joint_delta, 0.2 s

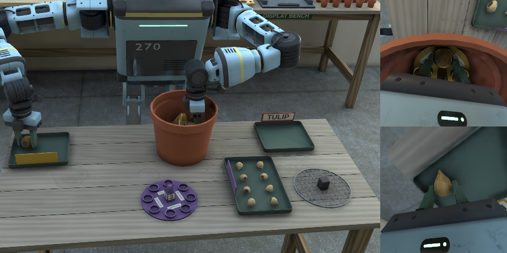R joints 88 86 -83 111 -101 70 46, 379 -481 785, -1 -1 -100, 32 95 -1, 41. L joints 118 28 -101 114 -95 85 -10, 426 100 861, 2 8 -100, 99 -11 1, 45. Torso joints 395. Base. Camera 1711 -147 1780, -81 14 -58, 13 99 5

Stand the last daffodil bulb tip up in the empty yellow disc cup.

R500500500500500501500498 L500500500501500500500509
